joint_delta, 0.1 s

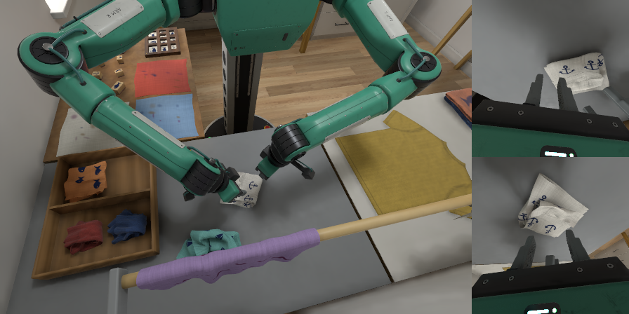R joints 90 48 -117 97 -59 52 -78, 550 -192 78, -17 49 -85, -95 -32 0, 52. L joints 80 8 -98 85 -90 77 -73, 527 -89 82, -16 -9 -98, 51 -86 0, 25. Torso joints 651. Base. Camera 826 -283 719, -50 15 -85, 24 97 3

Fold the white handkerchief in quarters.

R504521484534484440578503 L482502519469529492507500 B500500500
